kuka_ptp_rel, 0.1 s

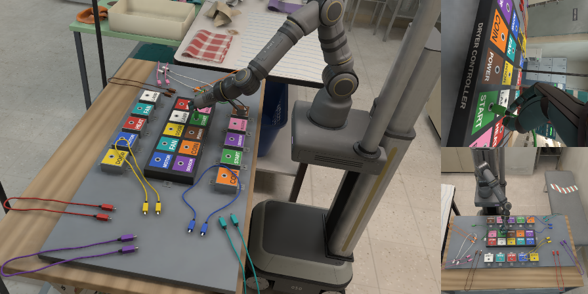R joints -9 20 27 115 -94 40 60, 517 158 96, 36 -57 -74, 84 54 0, 8, tips 13 25 105, 13 55 105, 5 36 62. Torso joints 524. Base. Camera 342 1168 780, 6 -77 -63, -98 -15 9

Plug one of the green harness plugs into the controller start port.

GRIP(2.0)
SET_thumb({thumb_x 0.0, thumb_y 1.2, thumb_z 0.0})
SET_index({index_x 0.0, index_y -1.5, index_z 0.0})
